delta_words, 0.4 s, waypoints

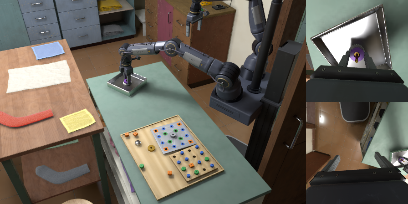R 254 848 1734, 0 100 0, -67 0 -74, 110. L -174 1120 1585, -1 100 0, 45 1 -90, 44. Base. Camera 1157, 0 64 77, 100 1 0

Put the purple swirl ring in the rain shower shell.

R right 0 tipaway 0 L down 6 tipaway 0 open 13 B500500500
